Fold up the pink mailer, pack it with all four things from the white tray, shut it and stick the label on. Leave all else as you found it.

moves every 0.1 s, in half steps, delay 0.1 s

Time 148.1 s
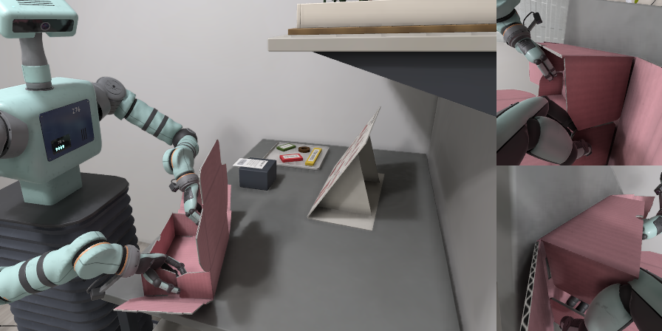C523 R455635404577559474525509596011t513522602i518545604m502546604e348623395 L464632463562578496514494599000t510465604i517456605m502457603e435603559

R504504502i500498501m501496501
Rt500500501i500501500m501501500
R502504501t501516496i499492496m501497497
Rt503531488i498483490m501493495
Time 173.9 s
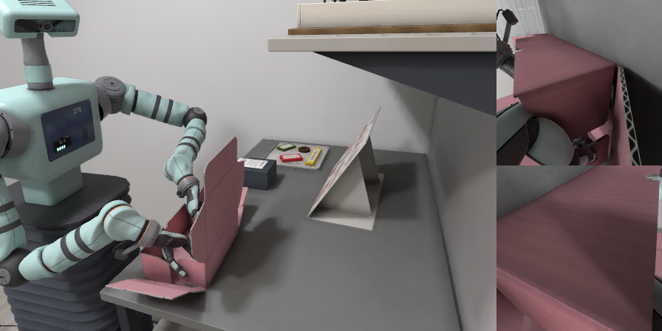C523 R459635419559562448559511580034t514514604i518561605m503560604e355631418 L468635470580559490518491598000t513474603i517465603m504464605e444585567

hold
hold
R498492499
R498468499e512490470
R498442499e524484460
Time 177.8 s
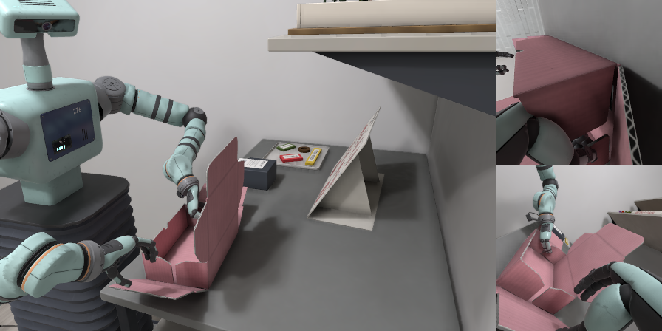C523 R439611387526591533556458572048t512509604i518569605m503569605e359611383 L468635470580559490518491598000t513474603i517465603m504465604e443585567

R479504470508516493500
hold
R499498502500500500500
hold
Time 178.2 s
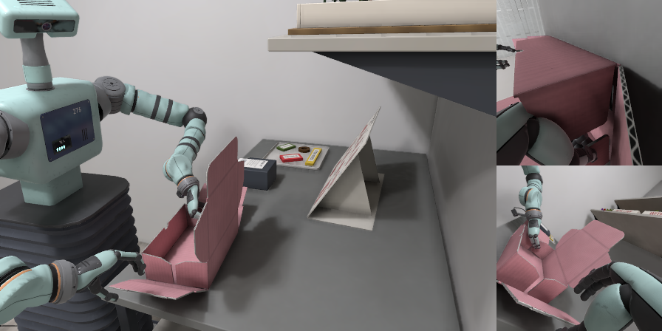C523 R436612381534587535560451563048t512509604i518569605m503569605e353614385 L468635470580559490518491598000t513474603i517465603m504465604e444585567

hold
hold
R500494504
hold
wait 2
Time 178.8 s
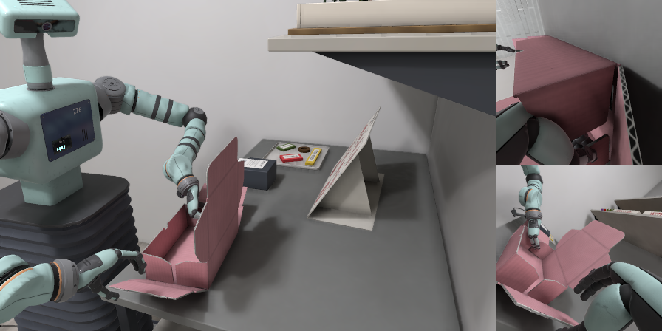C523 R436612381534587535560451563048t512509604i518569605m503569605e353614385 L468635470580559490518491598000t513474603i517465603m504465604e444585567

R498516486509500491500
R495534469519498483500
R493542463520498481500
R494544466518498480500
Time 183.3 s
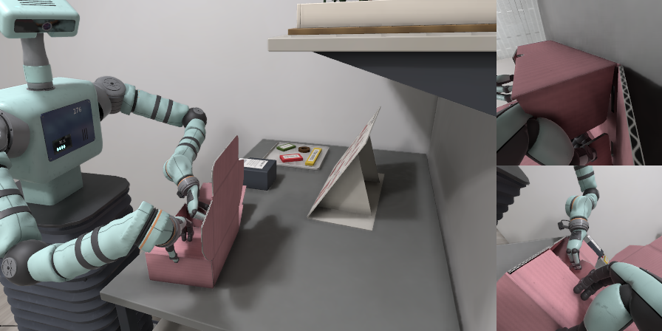C523 R454621420506597525525474593048t512509604i518569606m503570605e382610396 L468635470581558490519491598000t513474603i517464603m504465604e443585567

R500500500497500501500i500501500
R500504500493500501500 L498502499500500500500
R502510501489502504500 L498500499
R506518501482502505500 L498498499500500500500
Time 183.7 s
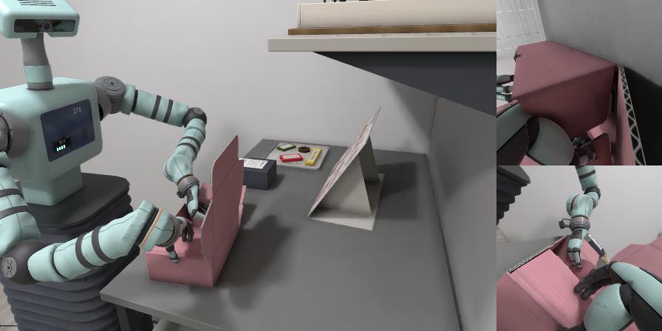C523 R454621419506597523525476594049t512509604i518570605m503570605e382610396 L468635470580559490519491598000t513474603i517464603m504465604e444585567

R511522501477500507500
R513524502474500508500m500498501
R513526500475500506500
R512526497485500504500
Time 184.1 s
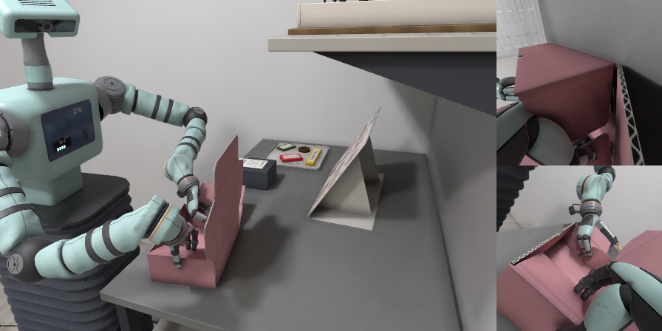C523 R456627419501600507526493596048t512509604i518570605m504570605e384609397 L468635470580559490519491598000t513474603i517464603m504465604e444585567

R509526495492500503500m500499500
R504518495
hold
hold
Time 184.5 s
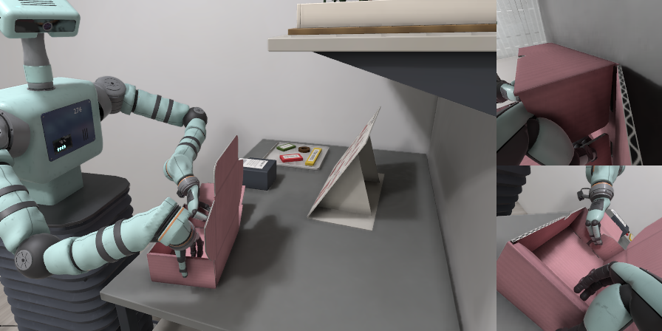C523 R458632418499600499526501597048t512509604i518570605m504569605e386608399 L468635470580559490519491598000t513474603i517464603m504465604e444585567

R497498501
R497498501499500497500t500503500i500497500
R499502497497496488500t500509500i500491500e491514514
R500508491494492475500t500504500i500498500m500498500
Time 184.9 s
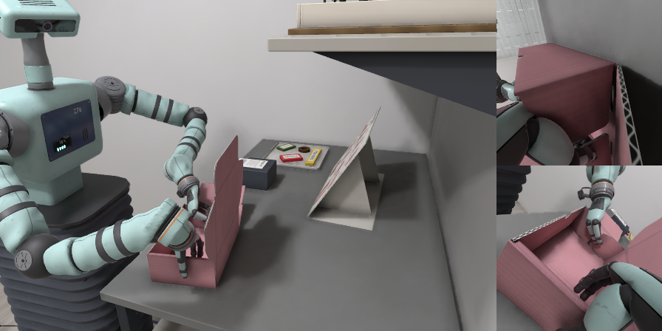C523 R458632418500600499526501597047t512509604i518569605m504569605e386609399 L468635470580559490519491598000t513474603i517464603m504465604e444585567

R501510489492492470500t501505500i500497500m500498500
R500510491492494470500t501505499i499496499m500495499 Lt501468484
R501508494492496470500
R504506495493498468500t500505500i500495500m500496500
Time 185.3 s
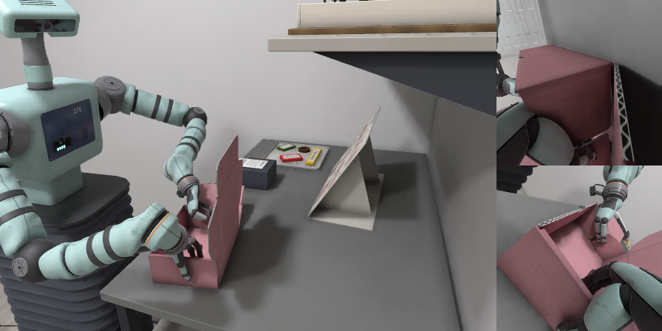C523 R459634416521598496520500598037t513516604i518566605m504566605e381615402 L468635470580559490519491598000t513474603i517464603m504465604e444585567

R504506495493500468500t500503500i500496500m500497500
R503508495492500470500t500503500i500496500m500497500e474530532
R502510496493502479500t500504500i500496500m500497500
R501514498494502490500t500505499i500495499m500496499
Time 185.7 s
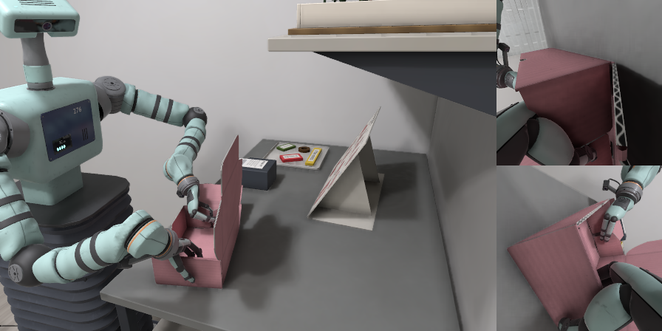C523 R461636415543590491519500598029t513521604i518562605m504562605e374621407 L468635470580559490518491598000t513474603i517464603m504465604e444585567

R501518498495502496500t500505499i500494500
R500522496495502496500t500505499i500494500m500497500
R501526494495502497500t501506499i500494500m500497500
R502530492495502497500t501507498i500493499
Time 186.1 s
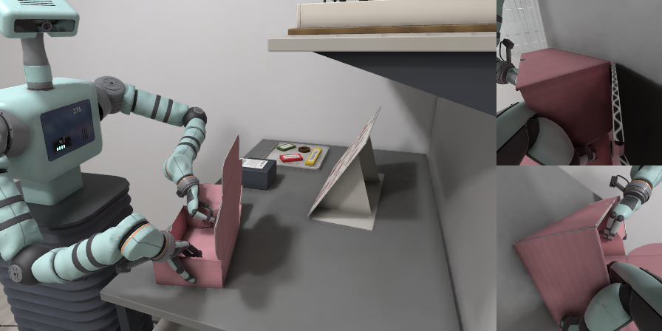C523 R461637415549587489520501598024t513523604i518560604m504560604e372623410 L468635470580559491518491598000t513474603i517464603m504465604e444585567

R502520492498500499500t501508498i500492499
R502510492501500498500t501509498m500496500 L499500497
R502510492501500498500i500491499m500496499
R501510494t502510497i500490499m500495499
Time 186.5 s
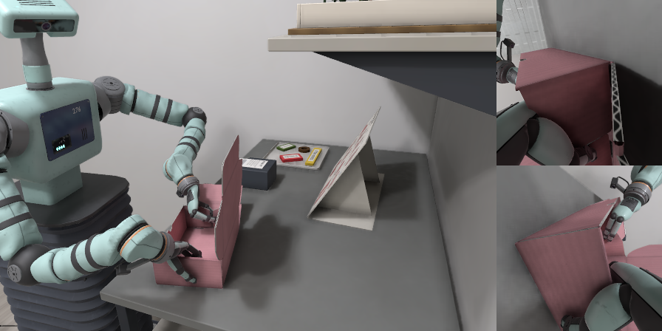C523 R461637415550586490519500598023t512524603i517560604m503560605e372623409 L468635470580559491518491598000t513474603i517464603m504465604e444585566

Rt502511497
Rt502512496i500489498
Rt502513496m501495499
Ri500488498
Rt502515495i500488497
Ri500487497m500494498
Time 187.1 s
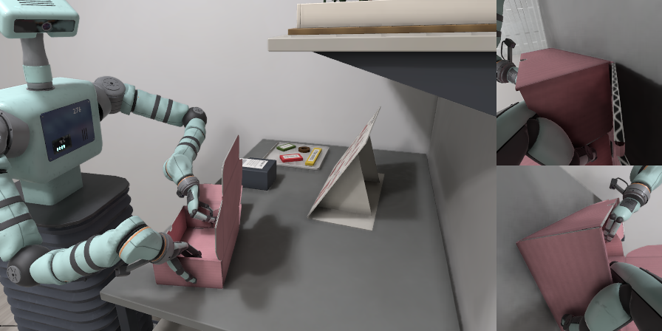C523 R461637415550586491519500598021t513525603i517559604m504559604e372623409 L468635470580559491518491598000t513474603i517464603m504465604e444585566

Rt502517494
Ri500486497m500493498
Rt502518493
Rt502519492i500485496
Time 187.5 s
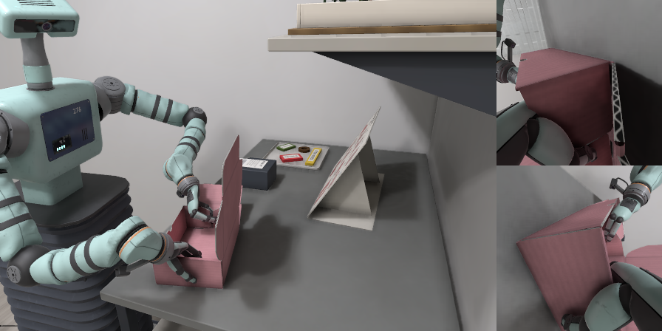C523 R461637415550586491519500598021t513526603i517559604m503559604e372623409 L468635470580559491518491598000t513474603i517464603m504465604e444585566

Rt502520492i500484496m500493498
R502510496
Rt503521491i500484496m500493498
Rt503522491
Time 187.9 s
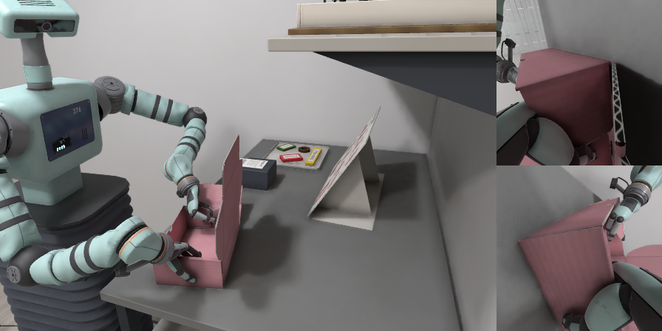C523 R461637414550586490519500598017t513527603i517556604m503556603e372623409 L468635470580559491518491598000t513474603i517464603m504465604e444585567

Rt503526489i500482495m501491498
Rt503526488i500483495m501491498
Rt504527487i500484495
Rt504528486i499485494m500492498 Lt500469484m502514488
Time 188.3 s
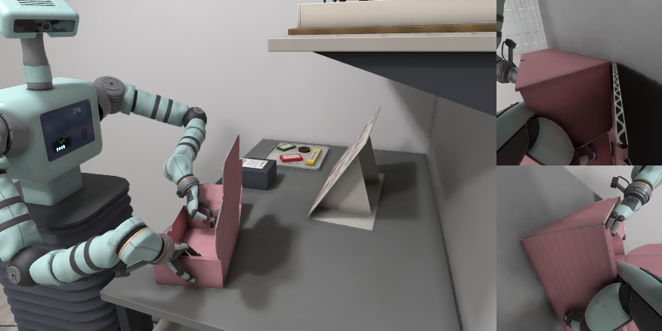C523 R461637414550586490520500598008t513530602i518550603m504551603e372623409 L468635470580559490518491598000t513474603i517464603m504465604e444585567

Rt504529485i499484494
R499512502t505530483i499484493m500491497
R501516503t505530483i499484493
R501522503
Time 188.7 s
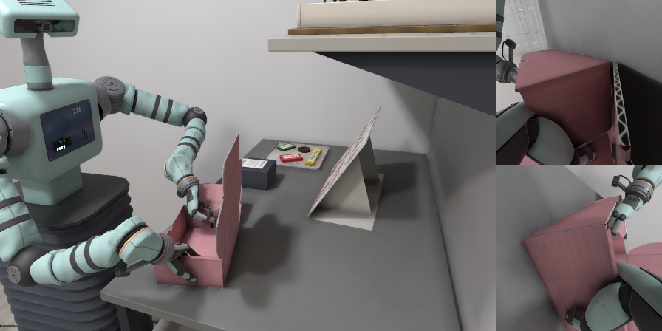C523 R461638414550586489520501598004t512532602i518547603m503549603e372623409 L468635470580559490518491598000t513474603i517464603m504465604e444585567

R500526500t506531482i498482491m501491496 L500500500
Li497519487m502514489
hold
hold
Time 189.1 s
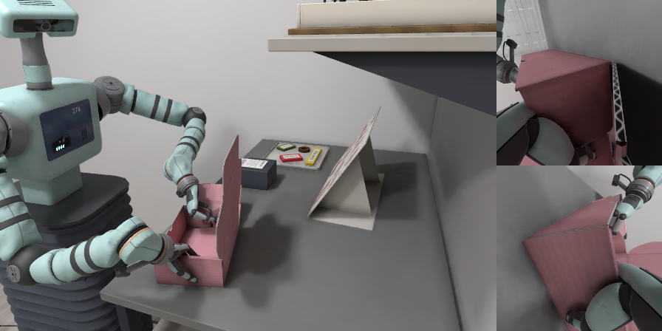C523 R461638414550586489521501598003t511532602i518547603m504548603e372623410 L468635471580559490518491598000t513474603i517464603m504465604e444585567

R501530498t506527486i499485493m500493497
R500534500t505520491i499490496m500495498 Li497518488
Rt504514495i501494498m500498499
R504532497t505510497i502496499m500499500
